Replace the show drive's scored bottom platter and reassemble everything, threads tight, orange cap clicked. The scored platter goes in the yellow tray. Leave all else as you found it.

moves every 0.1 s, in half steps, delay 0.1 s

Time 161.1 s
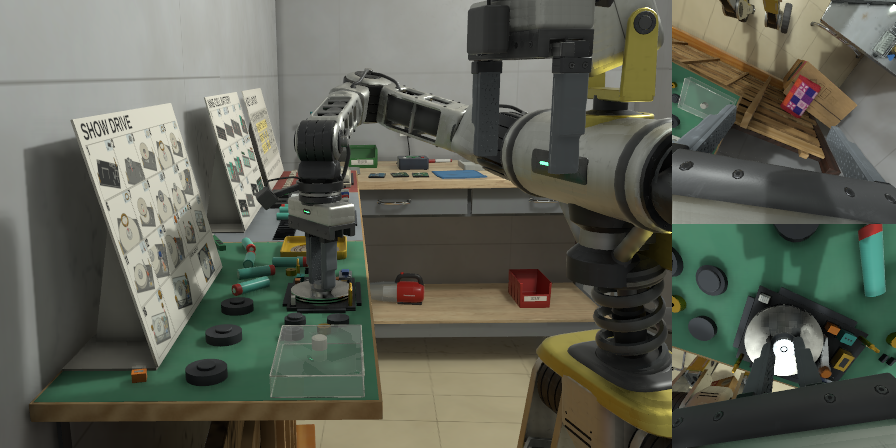C512 R492577494500600500448500586024e512509562 L536517388500600500526500404110e591485348

R500500500500586500500
R500500500500586500500e503488500
R500500500500582500500
R500500500500562500500
R500500500500470500500
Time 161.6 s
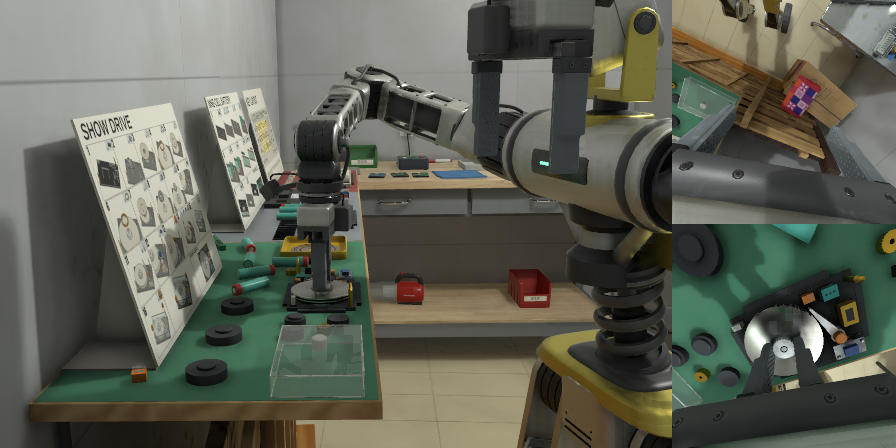C512 R492577494500600500524500597024e513507562 L536517388500600500526500404110e591485348

hold
hold
hold
hold
R500500500500518500500
R500500500500538500500
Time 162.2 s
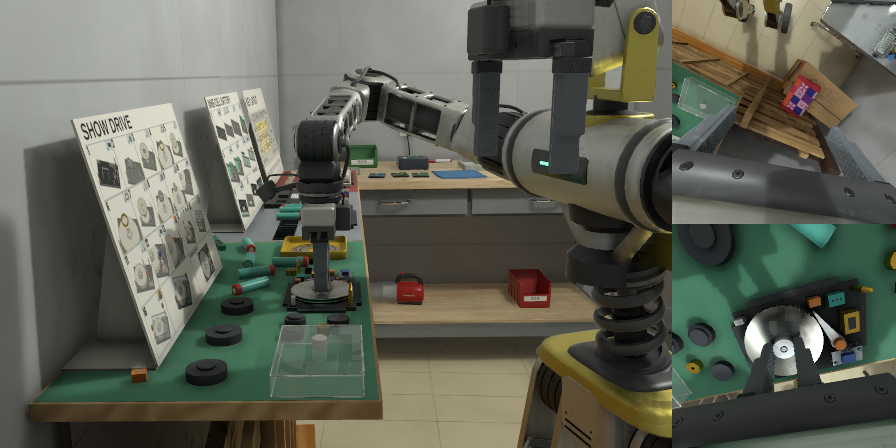C512 R492577494500600500506500600023e512508562 L536517388500600500526500404110e591485348

R500500500500548500500e501492498
R500500500500550500500
R500500500500548500500
R500500500500544500500
R500500500500528500500
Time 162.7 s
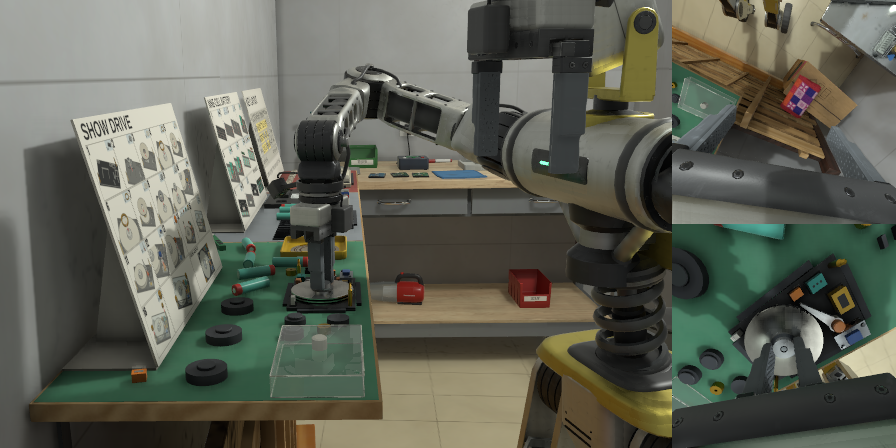C512 R492577494500600500545500589024e513507562 L536517388500600500526500404110e591485348

R500500500500512500500
hold
hold
R500500500500518500500
R500500500500534500500
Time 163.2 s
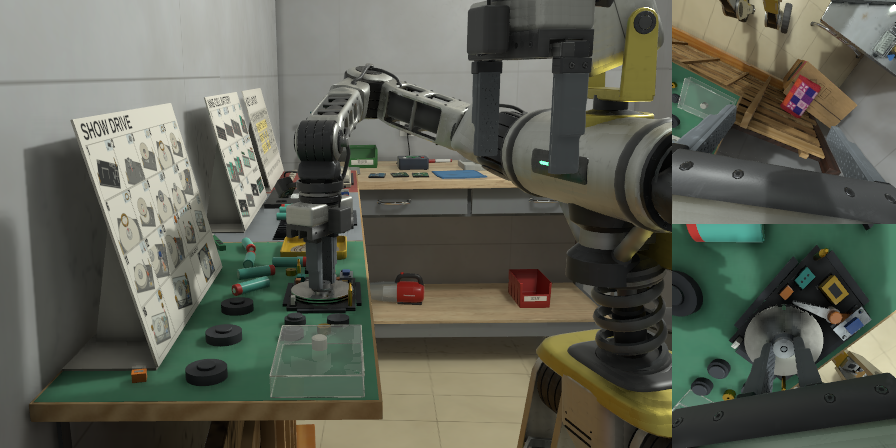C512 R492577494500600500556500583024e513506562 L536517388500600500526500404110e591485348

R500500500500526500500
hold
hold
R500500500500500500511
hold
